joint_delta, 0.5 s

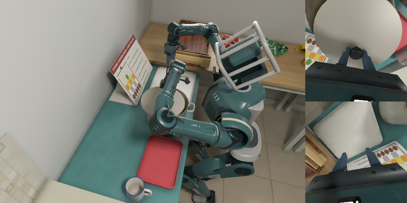R joints 122 61 -97 108 -69 104 -114, 398 -282 235, 0 1 -100, 29 96 1, 57. L joints 113 22 -85 113 101 -99 107, 371 41 219, 25 8 -97, -26 97 1, 37. Torso joints 259. Base. Camera 252 782 985, 16 -67 -73, -97 -26 3

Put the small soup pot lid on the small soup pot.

R500500500501500500500500 L501438500504502510566488 B500500500
